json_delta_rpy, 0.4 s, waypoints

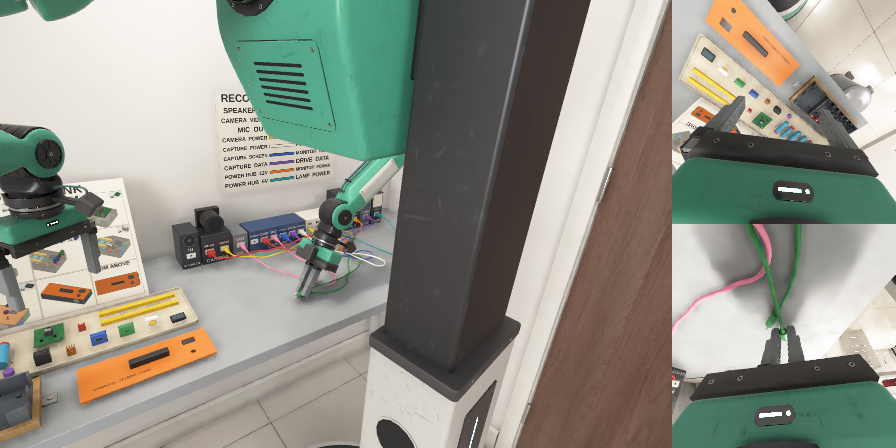R 319 -127 28, 0 50 -87, -100 0 0, 11. L 368 342 212, 0 0 -100, -41 91 0, 110. Base. Camera -291 397 548, 64 -66 -39, -70 -71 5

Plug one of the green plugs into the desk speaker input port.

{"right": {"position": {"x": 15.4, "y": 36.1, "z": 44.4}, "rotation": {"roll": -0.2, "pitch": 0.2, "yaw": -14.0}, "grip": 0.00}, "left": {"position": {"x": -0.4, "y": 0.1, "z": 0.2}}, "base": {"forward": 0.2, "left": 0.0, "turn_left": 0.0}}
